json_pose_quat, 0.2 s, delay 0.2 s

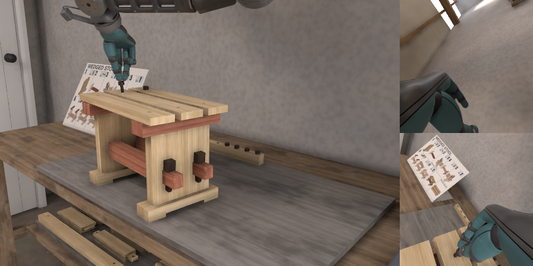R 132 36 298, 0 -6 -100, 96 -29 2, 0, tips 15 43 124, 23 51 125, 6 49 125, -10 40 60. L 391 -264 987, 69 -72 0, 64 61 -47, 22, tips 16 -21 124, 15 -72 125, 7 -43 74, -10 -40 66. Base. Camera -875 -135 422, 96 -4 -27, -4 -100 0
{"right": {"position": [0.132, 0.036, 0.298], "rotation": [0.027, 0.802, 0.596, -0.018], "gripper": 0.000, "thumb": [0.015, 0.043, 0.124], "index": [0.023, 0.051, 0.125], "middle": [0.006, 0.049, 0.125], "ring": [-0.010, 0.040, 0.060]}, "left": {"position": [0.391, -0.264, 0.987], "rotation": [0.564, 0.112, 0.697, -0.429], "gripper": 0.022, "thumb": [0.016, -0.021, 0.124], "index": [0.015, -0.072, 0.125], "middle": [0.007, -0.043, 0.074], "ring": [-0.010, -0.040, 0.066]}, "base": [0.000, 0.000, 0.000]}

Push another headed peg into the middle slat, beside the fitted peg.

{"right": {"position": [0.133, 0.034, 0.284], "rotation": [0.029, 0.802, 0.596, -0.019], "thumb": [0.016, 0.056, 0.119], "index": [0.022, 0.044, 0.122], "middle": [0.005, 0.044, 0.122], "ring": [-0.010, 0.042, 0.056]}}
